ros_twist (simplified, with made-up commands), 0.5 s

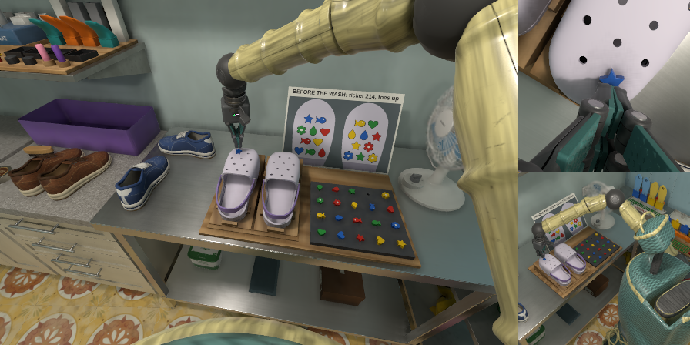R 696 350 177, 9 6 -99, -52 85 0, 0. Base. Camera 126 32 614, 68 29 -67, 39 -92 0

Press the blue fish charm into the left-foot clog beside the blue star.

twist: {linear: {x: 0.003, y: -0.112, z: 0.011}, angular: {x: -0.11, y: 0.17, z: 0.26}}
gripper: {position: 0.035}
cmd_vel: {linear: {x: 0.000, y: 0.000}, angular: {z: -0.002}}
